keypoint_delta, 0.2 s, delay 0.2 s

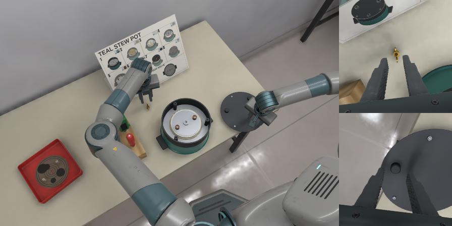R 403 1178 510, 12 98 12, -71 0 70, 45. L -113 1144 606, 0 100 0, 96 0 27, 30. Base. Camera 1227, 0 91 42, 100 0 0

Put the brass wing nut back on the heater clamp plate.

R500500500 L502548496499500501499500502 B500500500
